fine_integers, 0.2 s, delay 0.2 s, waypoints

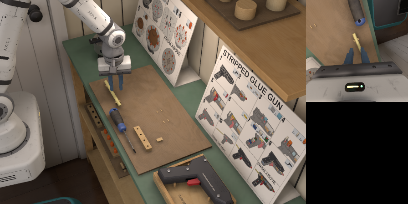R 455 135 75, 0 0 -100, -99 14 0, 22. Base. Camera 290 -936 1035, 20 69 -69, 96 -27 0
45494,13517,7491,20617,-23664,-6,2165,0,0,0

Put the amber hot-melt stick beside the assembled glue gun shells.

44710,16062,5390,23967,-20321,-16,2165,31,2,-1
